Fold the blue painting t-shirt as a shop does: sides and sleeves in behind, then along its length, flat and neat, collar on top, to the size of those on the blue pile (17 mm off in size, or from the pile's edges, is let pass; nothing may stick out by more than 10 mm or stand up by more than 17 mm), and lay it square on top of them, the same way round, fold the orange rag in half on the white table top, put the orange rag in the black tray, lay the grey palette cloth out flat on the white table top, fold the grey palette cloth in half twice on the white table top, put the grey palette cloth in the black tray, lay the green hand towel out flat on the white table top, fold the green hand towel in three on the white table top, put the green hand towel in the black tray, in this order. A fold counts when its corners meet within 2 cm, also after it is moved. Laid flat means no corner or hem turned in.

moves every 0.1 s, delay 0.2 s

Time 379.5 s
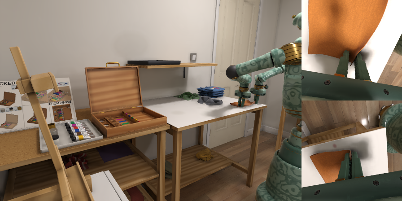C513 R728594635497600505551505414003e795511644 L684593611498600505551506414015e638520556

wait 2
L499502501498500499500
L499501501495500498500
L499501501494500497500
L499501501494500497497
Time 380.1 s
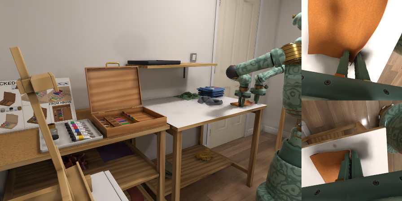C513 R728594635497600505551505414003e795511644 L684593611498600504551504414014e638520557

L499501500494500497500
L499501500494500497500
L499501501495500497497
L499501501495499497500
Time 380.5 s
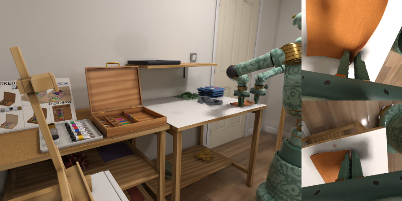C513 R728594635497600505551505414003e795511644 L684593611503600495551494414012e640519558

L499501501496500498500
L498501502498500499497
L498502502500500500500
L497502502
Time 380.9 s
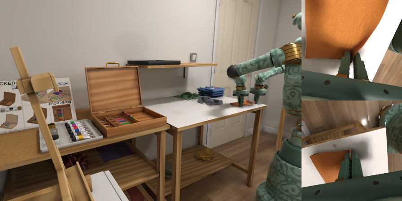C513 R728594635498600505551505414003e795511644 L684593611507599488550486415010e641519560

L497502502
L497502503
L498502502500500500497
hold
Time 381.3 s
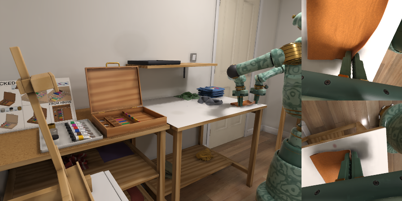C513 R728594635497600505551505414003e795511644 L683593611507599488550486415006e641519560

hold
hold
hold
L500503499503499503507
L500501498505499504500
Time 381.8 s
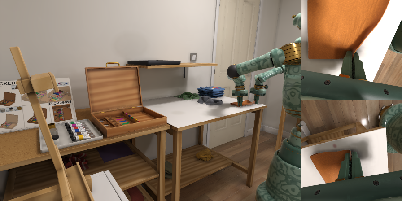C513 R728594635497600505551505414003e795511644 L683592612508599488550485415003e641519560

L500500497505500503500
L501498497504500502500
L502497496504500502500
L501496497503500502500
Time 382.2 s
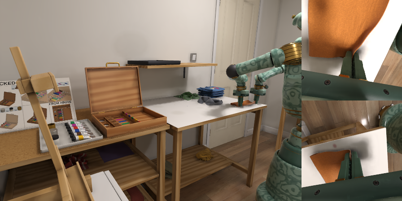C513 R728594635498600504551505414003e795511644 L683592611504600494551493414004e639519559

L501496497503500502500
L501496497503500502500
L501496497504500502507
L501497498503500502500
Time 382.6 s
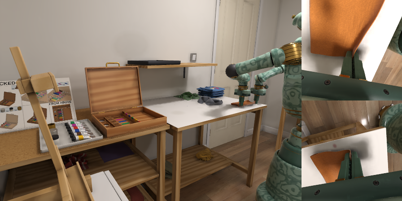C513 R728594635498600504551505414003e795511644 L684591609501600499551499414003e638518557

L501498499
hold
hold
L500500500501500500500
